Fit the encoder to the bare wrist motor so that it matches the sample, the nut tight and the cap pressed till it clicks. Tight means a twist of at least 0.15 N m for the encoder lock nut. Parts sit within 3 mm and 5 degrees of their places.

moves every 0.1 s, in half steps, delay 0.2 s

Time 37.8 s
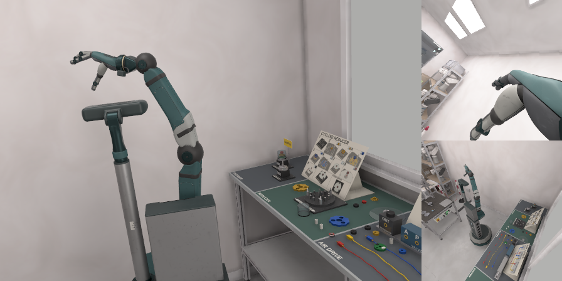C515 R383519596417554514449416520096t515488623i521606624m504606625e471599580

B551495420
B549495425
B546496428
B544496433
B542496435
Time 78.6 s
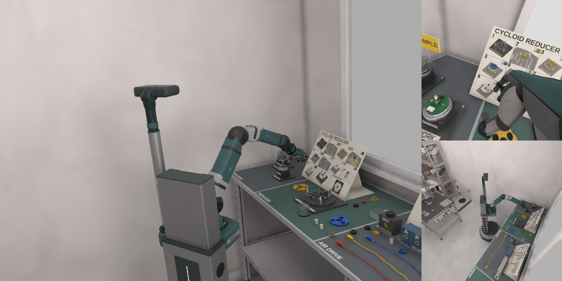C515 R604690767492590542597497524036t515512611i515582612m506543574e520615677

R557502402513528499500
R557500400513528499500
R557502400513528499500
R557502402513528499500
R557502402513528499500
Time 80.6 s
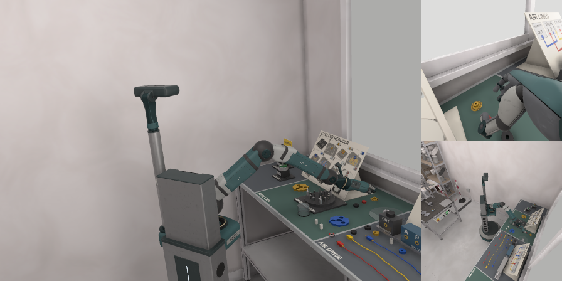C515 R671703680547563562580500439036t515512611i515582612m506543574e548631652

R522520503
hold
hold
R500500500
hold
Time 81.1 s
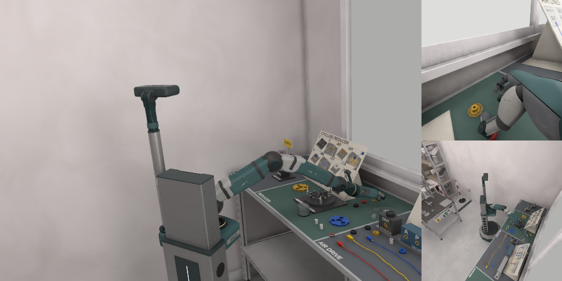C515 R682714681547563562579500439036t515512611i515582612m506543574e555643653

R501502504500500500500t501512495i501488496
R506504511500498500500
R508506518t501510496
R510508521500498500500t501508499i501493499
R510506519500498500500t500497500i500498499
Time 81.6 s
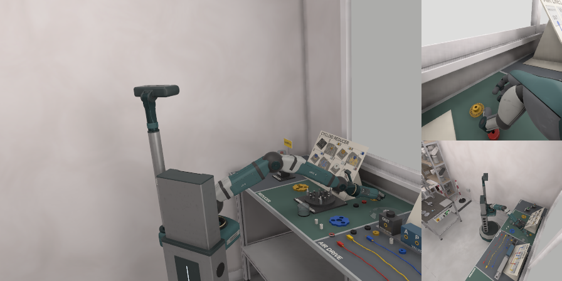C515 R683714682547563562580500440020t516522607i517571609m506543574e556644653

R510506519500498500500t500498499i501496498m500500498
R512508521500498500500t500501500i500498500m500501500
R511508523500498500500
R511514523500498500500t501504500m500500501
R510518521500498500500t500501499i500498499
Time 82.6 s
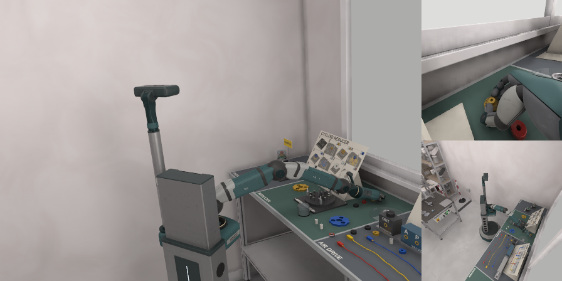C515 R688721692544563564582500443011t517528606i518564607m506544574e560656658

Rt500500501
Ri499502501
Ri500502501
Rt500505500i500496501
hold
Ri500495500
Rt501500500i501495500
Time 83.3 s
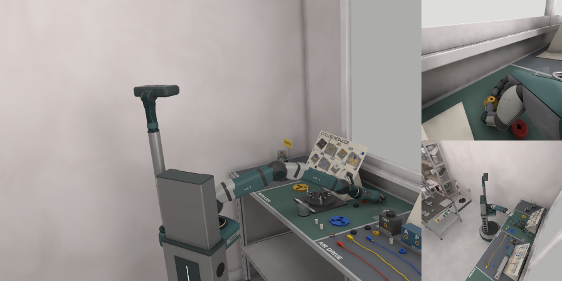C515 R688722692544563564582500443008t517531606i518564608m506544574e560657658

Rt500497500i501495500
Rt500498499i500499499
Rt500502498i500499498m500500498
Rt500506498i500498498m500500497
Ri500497498m500500497
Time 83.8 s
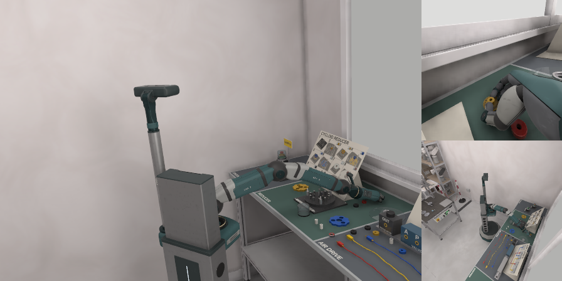C515 R688722692544563564582500443006t518530606i518559608m506544574e560657658

Ri500496499m500500497
Rt500502500i500497500m500500497
Rt500501500i500498500m500500497
Rm500500497
R500498500t500503498i500497498m500500497
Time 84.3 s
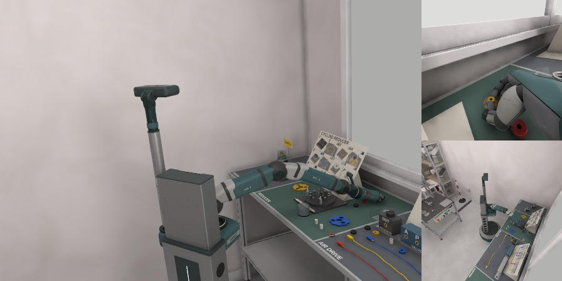C515 R688722692544563564582500443004t518533606i518560608m506544569e560657658

R500482500i501496498m500500497
R496462499i501497498m500500497
R477438491t500501499i500498499m500501499
R456426478500502500500
R436426467i500497499m500500501
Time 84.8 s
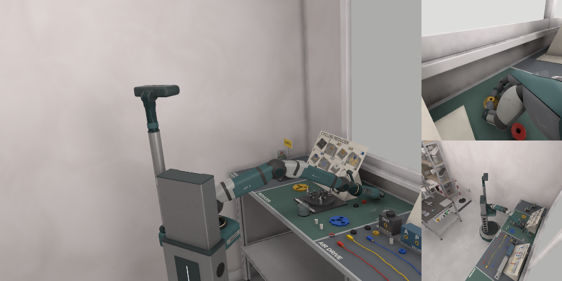C515 R687717692544563564582500443004t518533606i518560608m506544565e559654658

R424432465500502500500
R419434468500502500500t500502499i501496498
R416436473i501495498m500501499
R412440491t500503498i501495497m500501498
R411446513500496502500t500504498i501494497
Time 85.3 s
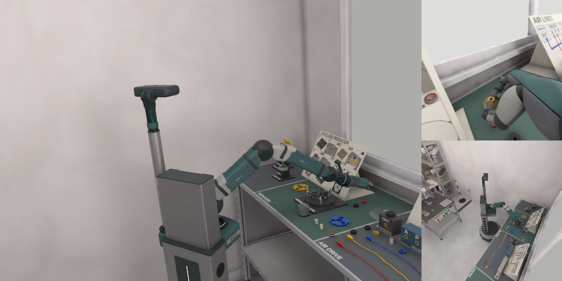C515 R669698683547562563580500441004t518533606i518560608m506544566e545629653

R420464548500490502500m500500498
R430482577500486502500
R441496591500482502500
R443502598500482502500
R443502600500480502500t500503499i501495498
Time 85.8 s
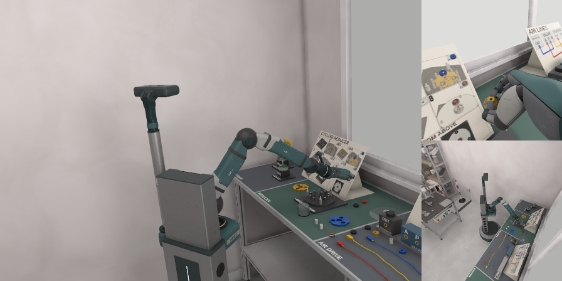C515 R648688693542563566585500447004t518533606i518560608m506545563e528613653

R443502600500480500500t500502499i501496498
R443500598500480500500
R445500598500482500500t500501499i500497498m500500501
R445502598500482500500
R443502598500482500500i500497499m500500502
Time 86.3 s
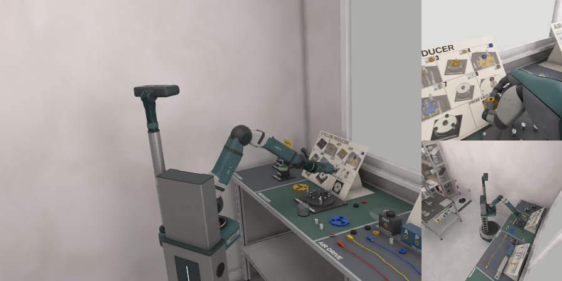C515 R635689716531563571592500460004t518533606i518560608m506545563e523611659

R443502598500482500500m500499502
R443502598500482500500
R443502598500482500500m500500502
R443502598500482500500m500500501
R443500598500482500500i501497498
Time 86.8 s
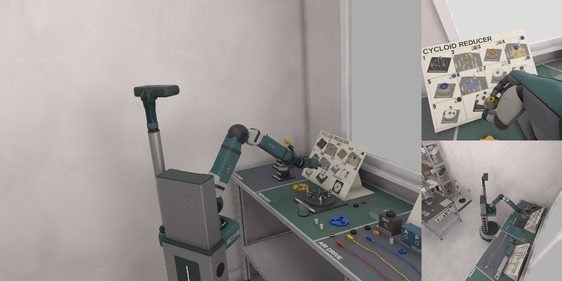C515 R619689743517563576598500478004t518533606i518560608m506544565e519611667

R443500598500482500500
R443502600500482500500i501496498
R443502600502482500500t500502499m500500499
R443500600502482500500i501495498m500501498
R443500598500482500500t500503498
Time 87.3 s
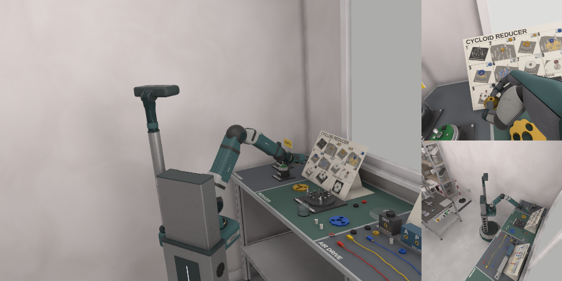C515 R606690766505563577600500493004t518533606i518560608m506544566e518613675

R445502590500484500500t500504498i501494497m500501498
R450504579502486500500
R466512552t500505498i501493497
R482518527500496500500t500504498i501494497m500500499
R494514509500498500500t500502499i500496498
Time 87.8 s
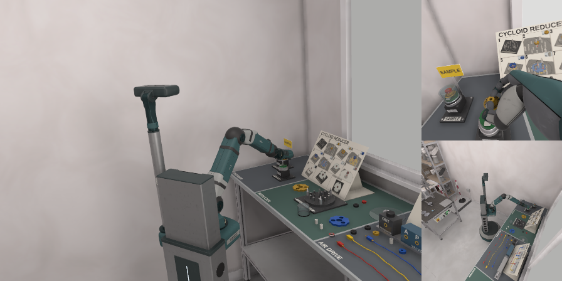C515 R591691792493563577600500509004t518533606i519560608m506545563e516619685

Rm500499501
Rm500499503
hold
Rm500500502
R498504500
R498510500
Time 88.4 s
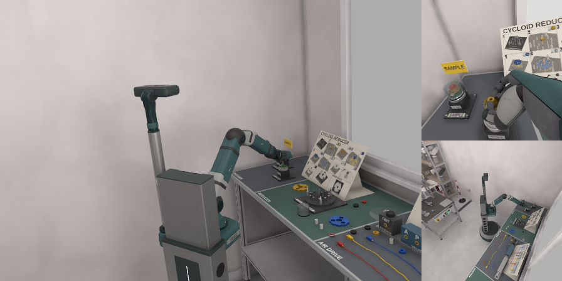C515 R589693794492563577600500510004t518533606i518560608m506544565e517620688

R500514500
R500512500
R500506500
R500502500
hold
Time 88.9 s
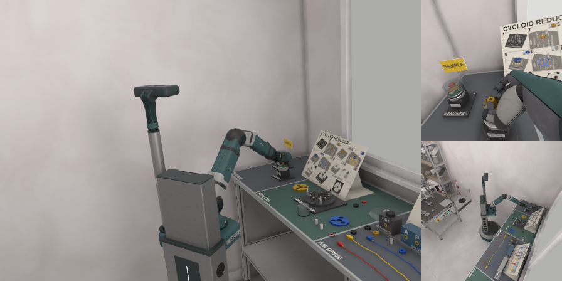C515 R589695794492563577600500510004t518533606i518560608m506544566e517621688

hold
R500506500
R500512500
R500518500
R500518498
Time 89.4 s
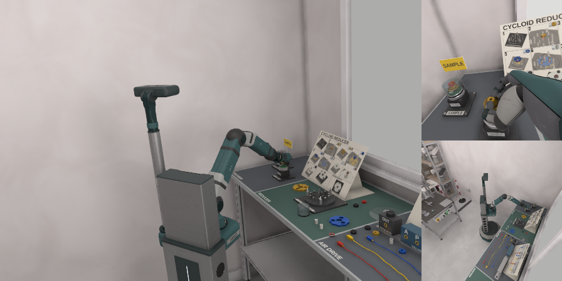C515 R589696794492563577600500510004t518533606i518560608m506544566e517621689

R500512498
hold
R500500500
hold
Rt500501500i501497499m500500501
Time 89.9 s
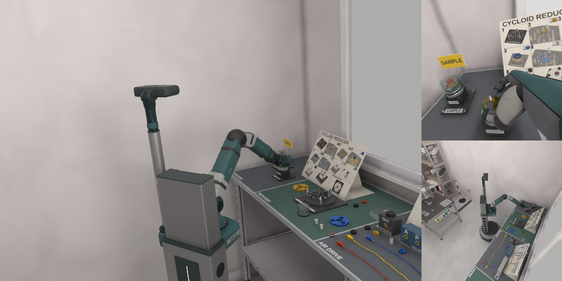C515 R589699794492563577600500510004t518533606i518560608m506544566e518623690

Ri500499500
Rt500499500i500501500m500500499
Rt500496501i499503500m500500499
Rt500494501i499505500
Rt499489500i499512499m500499504
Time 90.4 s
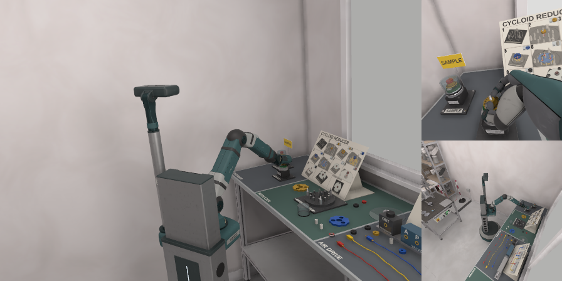C515 R589699794492563577600500510006t518532607i518561608m506544566e518623690

Rt499491501i499513499m500500506
Rt499495500i499510499m500500506
Rt500500499i500502500m500500505
Rt500501499i500498501
Ri500497500
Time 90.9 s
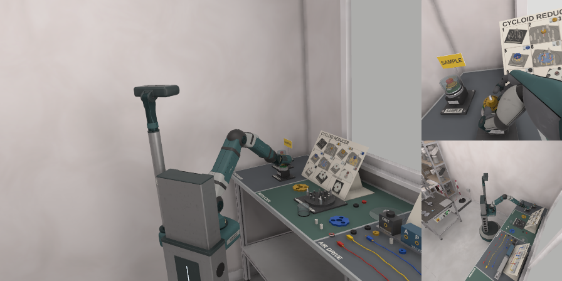C515 R589699794492563577600500510023t517521608i517575607m506544572e518623690

Ri500498500
R500498500
R500496500
R500490498
R501474494
R503460486500502500500
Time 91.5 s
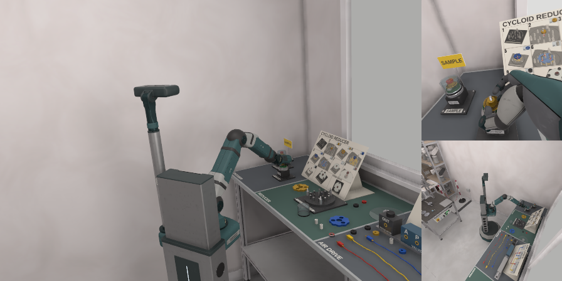C515 R589699794492563577600500510021t517522607i517572607m506544574e518623690

R518458467500506500500
R533466444500510500500
R546480422500514500500
R553494409498516500500
R556500404498516500500
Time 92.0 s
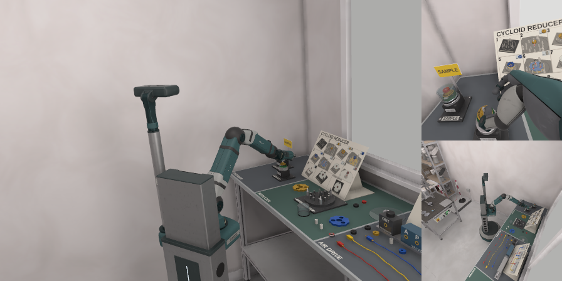C515 R593691787495563578600500506021t517522607i517572607m506544574e516618684

R556502404498516500500
R557500402498518500500
R557502402498518500500
R559500400498518500500
R559500402498518500500
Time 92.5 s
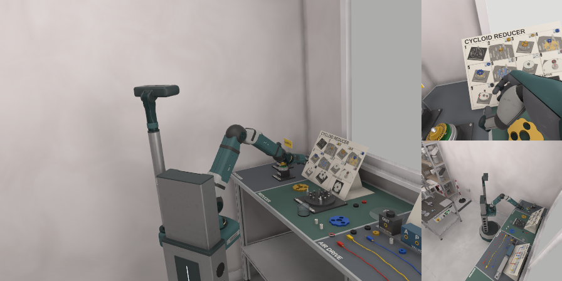C515 R606690765506563577600500493021t517522607i517572607m506544574e517613674

R559502402500520502500
R559500400500520500500
R557500400498518500500
R557502400498518500500
R559502400498520502500
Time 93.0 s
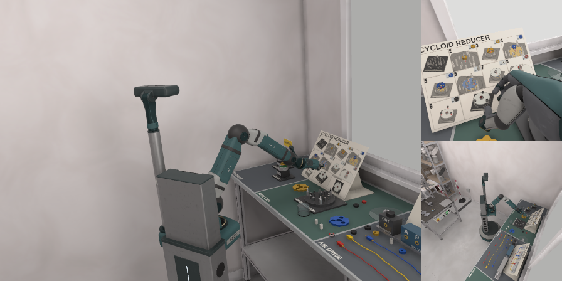C515 R623690737520564574597500474021t517522607i517572607m506544574e520611665

R559502400500520500500
R557500400500518500500
R557500400498518500500
R559500400498518500500
R559502400498518500500
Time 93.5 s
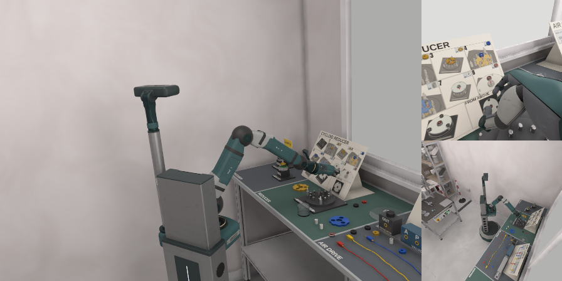C515 R636690714531564570591500459021t517522607i517572607m506544574e524611659

R559506400500518500500
R558516404500518500500
R555544418500514502500
R553570438498510500500
R546586459498506500500
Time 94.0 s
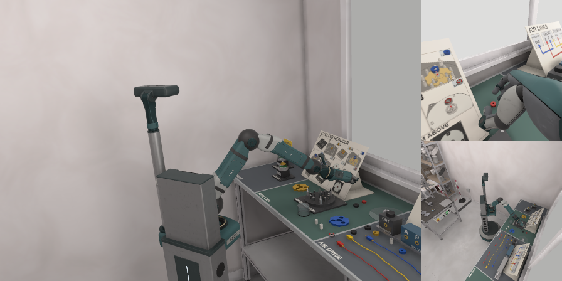C515 R653692686542565563583500444021t517522607i517572607m506544574e532615652

R534584477500504500500
R521564488
R514540493500502498500
R508518493
hold
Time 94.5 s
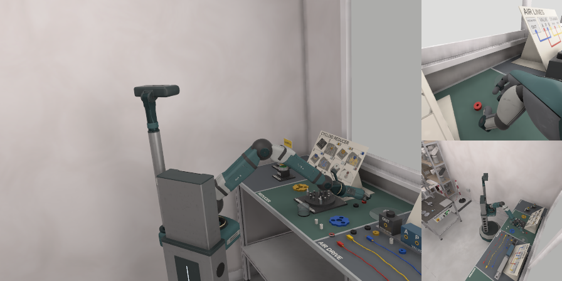C515 R664711676545566560580501439021t517522607i517572607m506544574e545627651

hold
hold
hold
R508504512500498500500t500499500i500501500
R517508524
R527514535500496500500
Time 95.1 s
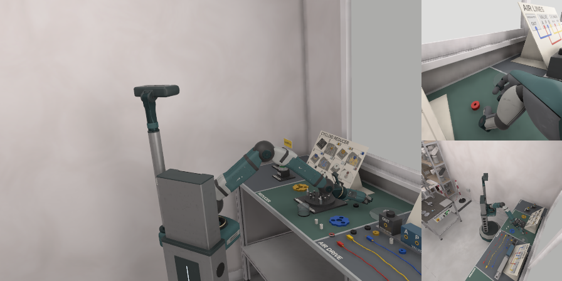C515 R665714675546566560579500439021t517522607i517572607m506544574e546629651

R528518539500494500500
R525522534
R519526525500498500500
R511526515500498500500
R504520509
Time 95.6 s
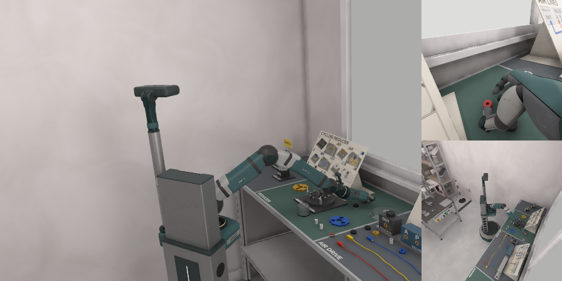C515 R671718684543566561582500442022t517521607i517573608m506544574e551636654

R501512504
hold
hold
hold
Rt500505500i500495500
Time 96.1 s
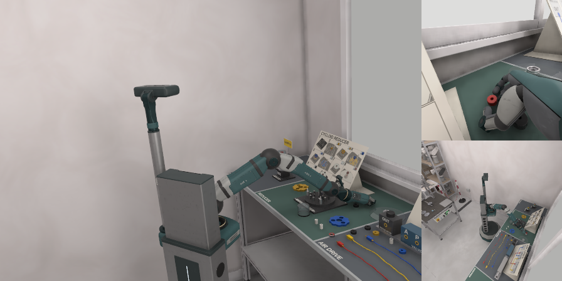C515 R672722686543566562582500443022t517521607i517573608m506544574e553640655

hold
Ri500495500
Rt500502500i500495500
Ri500495500
Rt500497500i501495500
Ri501495500
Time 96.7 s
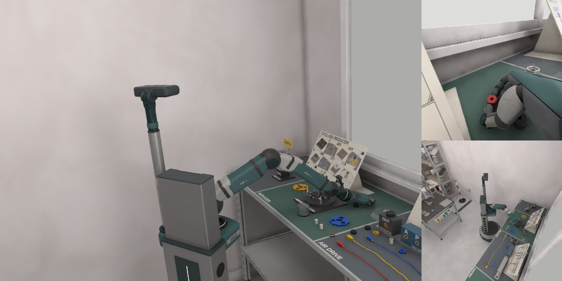C515 R672722686543566562582500443013t517526607i517566608m506544574e553640655

Ri501495500
Ri500495500
Ri500495500
Ri501495500
Rt500503499i500499499
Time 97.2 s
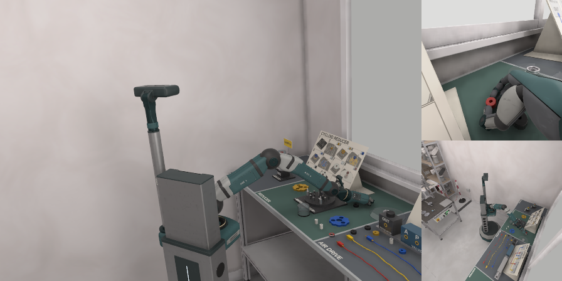C515 R672722686543566562582500443013t517523607i518559608m506544574e553640655

Rt500505499i500498498m500500498
Rt500506498i500497497m500500497
Rm500500497
Rt500505498i501493497m500500497
Rm500500497
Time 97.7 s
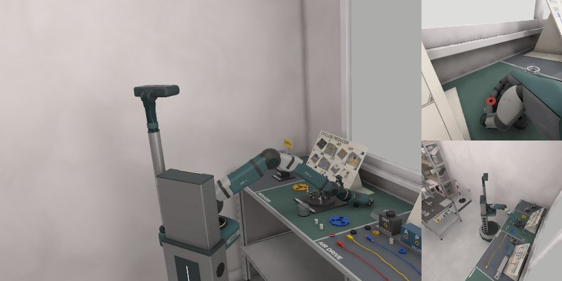C515 R672722686543566562582500443010t517526607i518559608m506544572e553640655

Rm500500497
R500500500m500500497
R500490500m500500497
R500472500m500500497
R491446496
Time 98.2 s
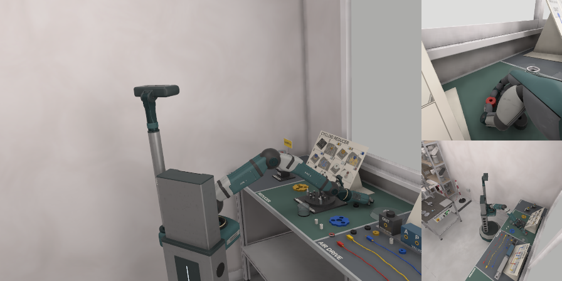C515 R672722686543566562582500443009t518528607i518560609m507544567e553640655

R478424487m500501497
R464410480500502500500
R452408475500502500500
R442414483
R434420504500498500500
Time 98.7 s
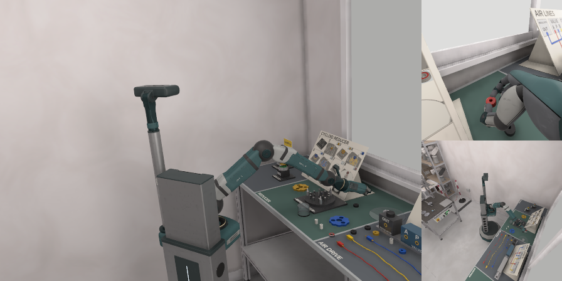C515 R667704683544566561581500442010t518528607i518560609m507545563e546629653

R433438534500492500500
R436464566500488502500
R442486587500484502500
R444496596500482502500
R443500598500482500500
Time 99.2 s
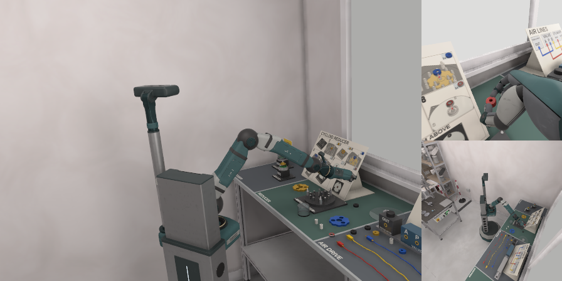C515 R652689688541565563584500446010t518528607i518560609m507545563e530614653

R443502598500482500500
R443504598500482500500
R445500598500482500500
R445500598500482500500
R445502600500482500500
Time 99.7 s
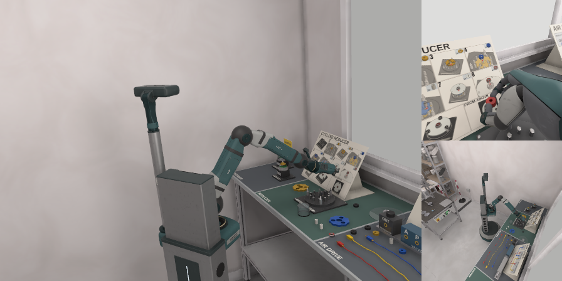C515 R637689713531566569592500460010t518528607i518560609m507545563e523611659

R443502600500482500500
R443502598500482502500
R443502598500482500500
R445502598500482500500t498503497i502491495
R445500598500482500500
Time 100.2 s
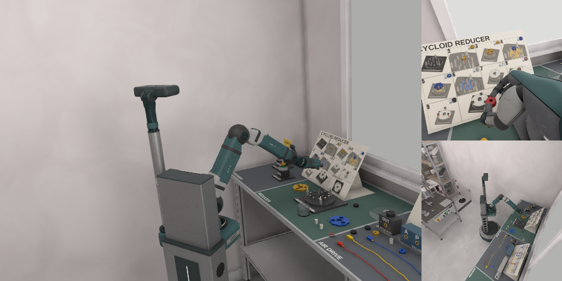C515 R621689741517566573597500478010t518528607i518560609m507545563e520611666

R443500598500482500500
R441502598500482500500
R443502600502482500500
R443502600502482500500
R443502600500482500500
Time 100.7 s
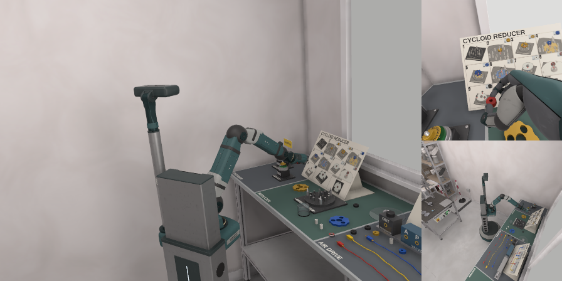C515 R606690766504566575600500494010t517528607i518560609m507545563e518613674

R444500594500484500500
R448500589502484500500
R457508566500488500500
R473518537
R488518516502498500500
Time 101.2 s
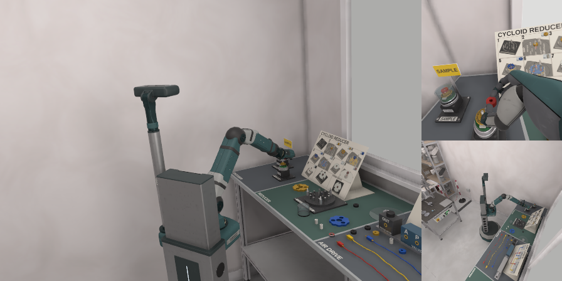C515 R592690791493566575600500509010t517528607i518560609m507545563e517619685

hold
hold
hold
hold
R500506500
R500512500
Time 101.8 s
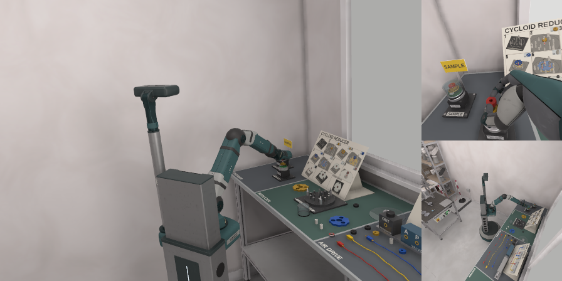C515 R590693794492565575599500511010t516528607i518560609m507545563e517621688

R500514500
R500512500
hold
hold
Rt500503499
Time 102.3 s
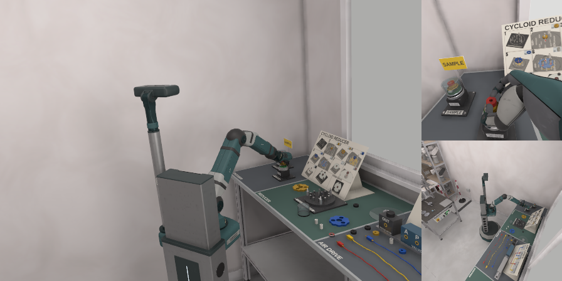C515 R590696794492565575599500511010t516528607i518560609m507545563e517622689

hold
R500502500t500502499i501493497
Rt500501499i500498499
Rt500499499i500501500
Rt500496501i500503500
Rt499496501i500503500
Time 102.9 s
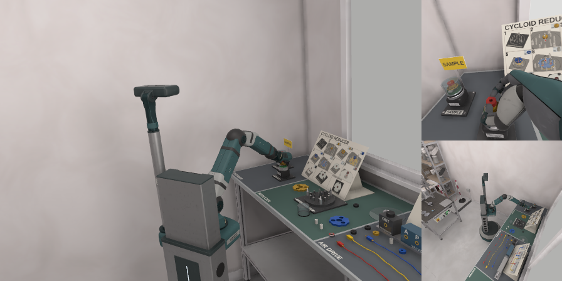C515 R590696794492565575599500511010t517528607i518560609m507545563e518622689

Rt499497500
Rt500501499i499505500m500499502
Rt501504499i499503499m500499506
R500500498t501504499m500498507
R499502487m500499507
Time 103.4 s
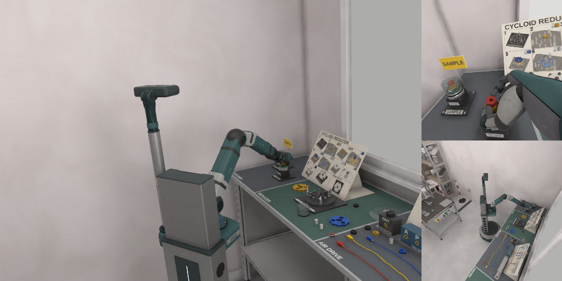C515 R590696794492565575599500511016t516524607i518564609m507545563e518622689

R498502479498500500500m500500505
R499502477490498498500
R500502482480492498500m500501502
R504500493468484495500
R506498499459476491500m500500501
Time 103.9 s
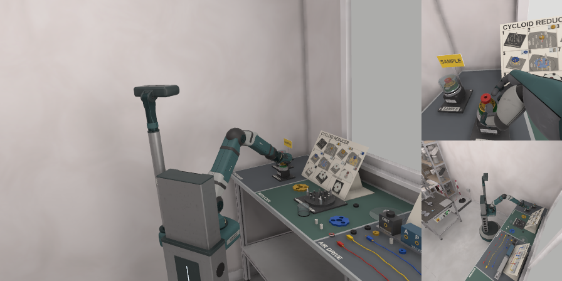C515 R589697791492568573599500511012t517528606i517566608m507543572e517620687

R506500501456470488500
R505498503458466487500
R505496503460462485500
R505498505463460484500
R507500506467460482500
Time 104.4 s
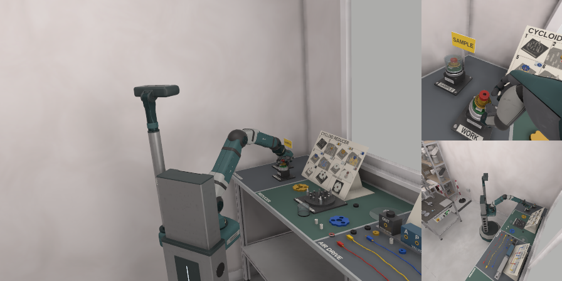C515 R591698789485591539593499537012t517528606i517566608m507543574e519623689

R507500506471458481500
R505500505474458480500
R503500507478460479500
R503498507483468484500
R501498504490480490500
